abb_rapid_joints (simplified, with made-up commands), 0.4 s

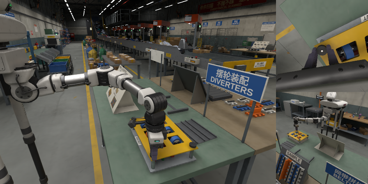R joints -6 95 95 81 84 86 119, 730 -337 86, 0 0 -100, 23 97 0, 27. Torso joints 681. Base. Camera 534 -775 534, 27 89 -36, 96 -29 -1
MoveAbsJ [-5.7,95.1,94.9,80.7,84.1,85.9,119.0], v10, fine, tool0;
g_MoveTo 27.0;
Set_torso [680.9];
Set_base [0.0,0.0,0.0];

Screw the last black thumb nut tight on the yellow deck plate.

MoveAbsJ [-5.7,95.1,94.8,80.7,84.1,85.9,120.0], v10, fine, tool0;
g_MoveTo 38.0;
Set_base [0.1,0.2,0.0];
